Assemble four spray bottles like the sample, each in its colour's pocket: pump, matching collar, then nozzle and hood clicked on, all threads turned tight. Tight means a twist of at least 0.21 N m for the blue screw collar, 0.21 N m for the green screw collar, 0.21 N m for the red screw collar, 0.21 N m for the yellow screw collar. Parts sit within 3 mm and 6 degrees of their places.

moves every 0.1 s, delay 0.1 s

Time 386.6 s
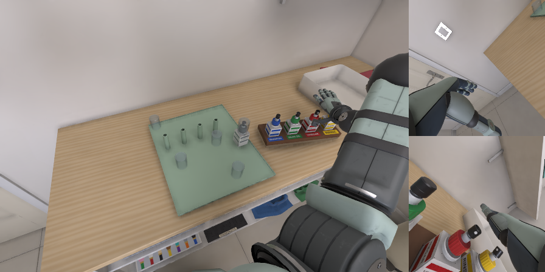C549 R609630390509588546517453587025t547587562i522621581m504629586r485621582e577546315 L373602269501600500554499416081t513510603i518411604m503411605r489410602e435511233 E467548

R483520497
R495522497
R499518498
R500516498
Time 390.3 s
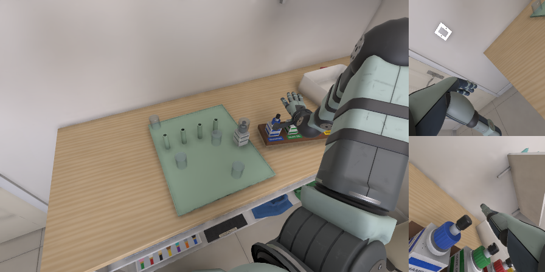C549 R575630385509589545518454587025t547587562i522621581m504629586r485621582e562534315 L373602269501600500554499416081t513510603i518411604m503411605r489410602e435511233 E467548

R474515496
R486521497
R495521498
R500517499
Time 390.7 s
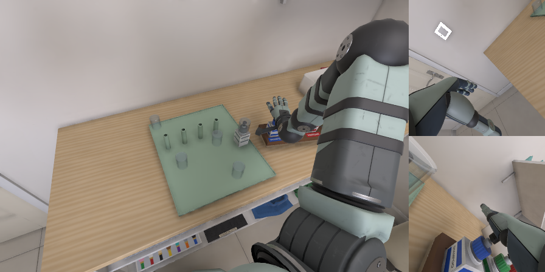C549 R564636383509589545518454587025t547587562i522621581m504629586r485621582e560537318 L373602269501600500553499416081t513510603i518411604m503411605r489410602e435511233 E467548

R501516498
R502519497
R503520496
hold
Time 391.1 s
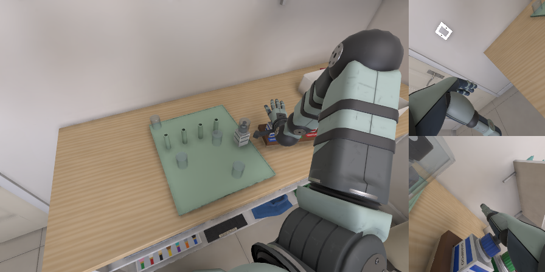C549 R564638386509588547517453586025t547587562i522621581m504629586r485621582e560540322 L373603269501600500554500416081t513510603i518411604m503411605r489410602e435511235 E467548

R503520497
hold
R502518497
R502511497
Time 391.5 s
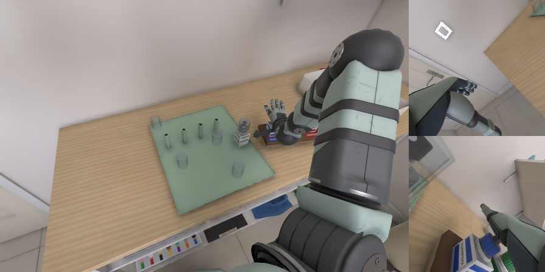C549 R564638386510589545517454587025t547587562i522621581m504629586r485621582e560540322 L373603270501600500554499416081t513510603i518411604m503411605r489410602e435512235 E467548

R502502497500500501500
R502488497499500501500
R502474495497500502500
R500468493492501502500e497470477
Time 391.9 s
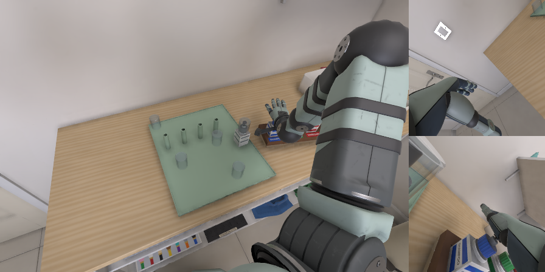C549 R564635383508591542518458589025t547587562i522621581m504629586r485621582e559536317 L373602269501600499553499416081t513510603i518411604m503411605r489410602e435511232 E467548

R499471490487501503500e494471476
R499474490484500503500e485473479
R499476491483500503500e477477483
R499477491484500504500e474481486
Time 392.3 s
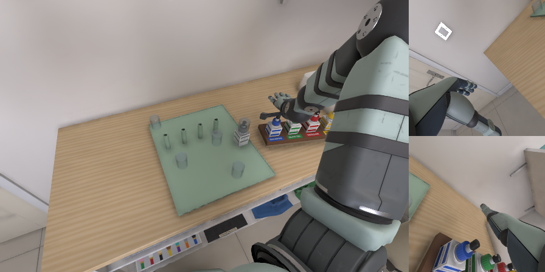C549 R563624380504597523519477595025t547587562i522621581m504629586r485621582e556524308 L373602269501600500554499416081t513510603i518411604m503411605r489410602e435511233 E467548

R499478491485500504500e477486488
R499482492487500502500
R499487494490500502500
R500493496
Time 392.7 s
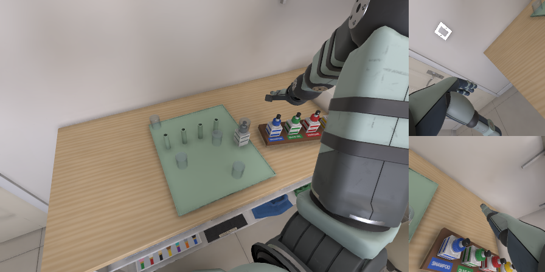C549 R563616376500600502520498598025t547587562i522621581m504629586r485621582e547517302 L373602269501600500554499416081t513510603i518411604m503411605r489410602e435511233 E467548

hold
R500500499
hold
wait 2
Rt503498501i500499501
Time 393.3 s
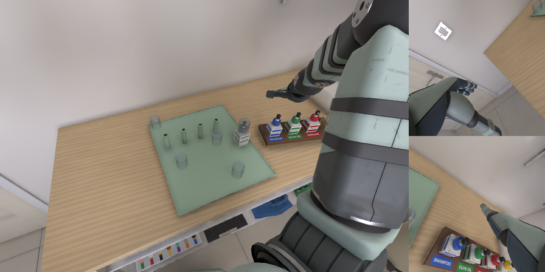C549 R562615376499600499520501598025t547587562i522621581m504629586r485621582e547516301 L373602269501600500553499416081t513510603i518411604m503411605r489410602e435511233 E467548

Rt516484510i499492508m500495505r500493507
Rt518460525i498481516m501482513r502459520
Rt500436537i498478517m501471517r505423504
Rt464423534i499478513m501470514r506423471
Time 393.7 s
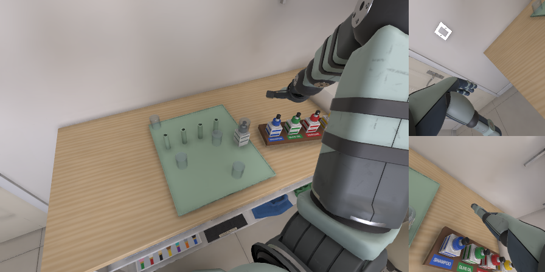C549 R562615376499600499520501598035t563565578i521607595m504618595r486598598e547517301 L373602269501600500554499416081t513510603i518411604m503411605r489410602e435511233 E467548

Rt451437519m501478507r504453455
Rt463460504
hold
Rt491493498
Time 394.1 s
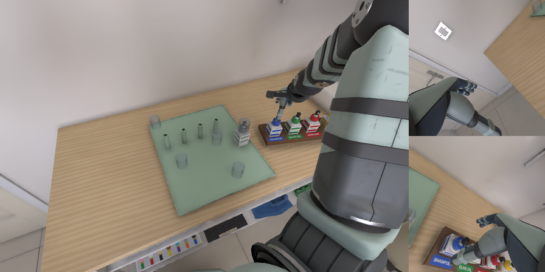C549 R562615376499600499520501598081t519493605i520590604m506591605r492534557e547517301 L373602269501600500554499416081t513510603i518411604m503411605r489410602e435511233 E467548

R501499500500499500500t494505500i500493501m500496500r500500499
R503499501500497500500t496510501i500490501m500492500
R504500503500496500500t499513501i500488501m500490500
R504500503501496500500i500489500m500489500
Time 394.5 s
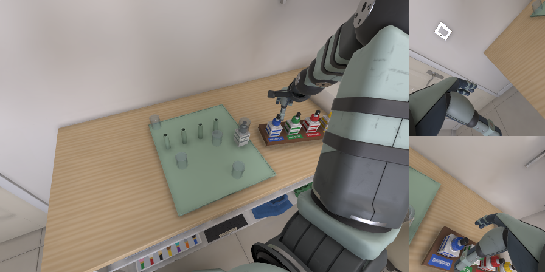C549 R563615376499600499517501598075t513496604i520581605m506585605r492534556e548517301 L373602269501600500553499416081t513510603i518411604m503411605r489410602e435511233 E467548

R503500502501497500500i500489500m500489500
Ri500489500m500489500
Rt500502498i500489500m500489500
Rt500506499i500490500m500489500
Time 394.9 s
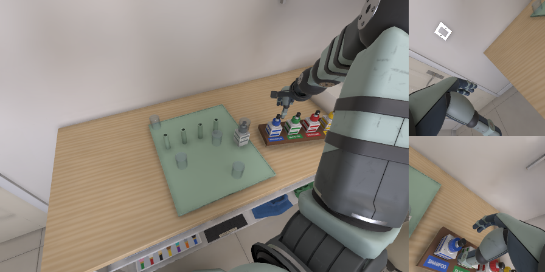C549 R564615377499600500514500599053t513504605i520568605m506571605r492534556e550518302 L373602269501600500554499416081t513510603i518411604m503411605r489410602e435511233 E467548

R500499499t500509500i500495500m500490500
Rt500511500i500496500m500495500
Rt500507500i500499500
Ri499496499m500498499r500500499
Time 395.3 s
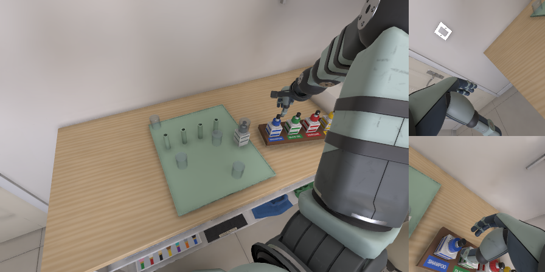C549 R564615377499600500514500599034t513514605i520560605m505561605r492534556e550518302 L373602269501600500554499416081t513510603i518411604m503411605r489410602e435511233 E467548

Rt499500500i500499500m500498500r500500499
Rt500503500r500501500
R499502498500500499500t500504499i500499500m500499500r500500501
R498509498499500499500t501510498i499496499m500496499r500500499
R498514498t500502500i500501500m499500500r500499500
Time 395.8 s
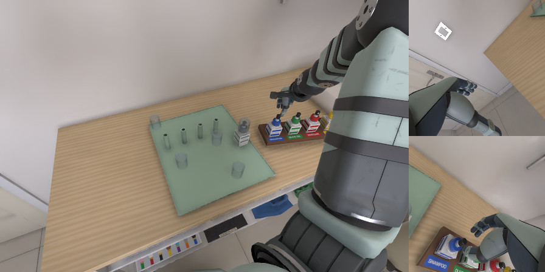C549 R564616377500600499514500599027t513519604i520558605m505559605r492534556e549518303 L373602269501600500554499416081t513510603i518411604m503411605r489410602e435511233 E467548

R499516499m500501500
R500512499r500500501
R500505498
R500501498
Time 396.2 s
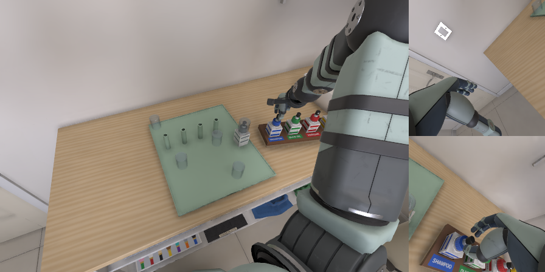C549 R564622377500600499514501599027t513520604i520559605m505559605r492533556e550521306 L373602269501600500553499416081t513510603i518411604m503411605r489410602e435511233 E467548

R500499498
hold
Rt500504500i500497500m500497500
Rt500505500i500495500m500496500
R500498498t500505500m500496500
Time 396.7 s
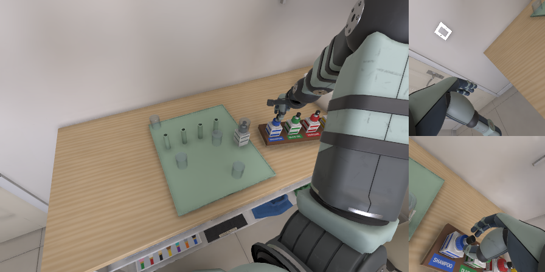C549 R564622377500600499514501599026t513520604i520559605m505559605r492534556e550521306 L373602269501600500554499416081t513510603i518411604m503411605r489410602e435511233 E467548

Rt500504500i500495500m500496500
Rt500504500i500495500m500496500
Rt500504500i500495500m500496500
Rt500504500i500495500m500496500
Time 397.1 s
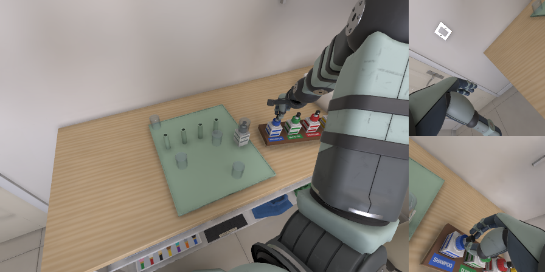C549 R564622377500600499514501599015t513526604i520552605m505554605r492534556e550521306 L373602269501600500554499416081t513510603i518411604m503411605r489410602e435511233 E467548

Rt500504500i500496500m500496500
Rt500501500i500499500m499500500
Rt500507498i499497499m500498499r500500499
R500497499t501512496i499495498m500496498r500500497
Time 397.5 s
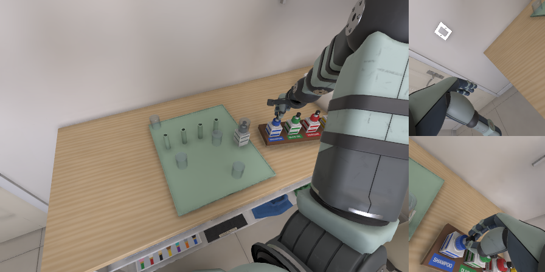C549 R564622377500600499514501599010t513528605i520549606m505551605r492534556e550521306 L373602269501600500554499416081t513510603i518411604m503411605r489410602e435511233 E467548

R500494499t501515494i498493497m500494497
R500493499t501513495
R500495498t501513495i498492497m500492497r500500498
Rr500500498
